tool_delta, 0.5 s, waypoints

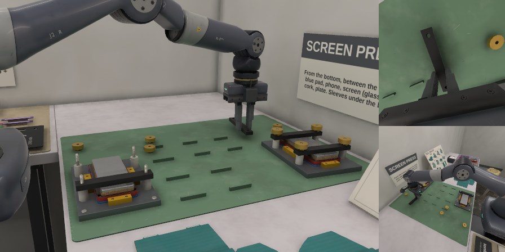R 155 289 900, 1 100 0, 97 -1 23, 19. Base. Camera 320, 0 31 95, 100 -1 0

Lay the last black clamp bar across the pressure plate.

R426342465501500564494 B500500500
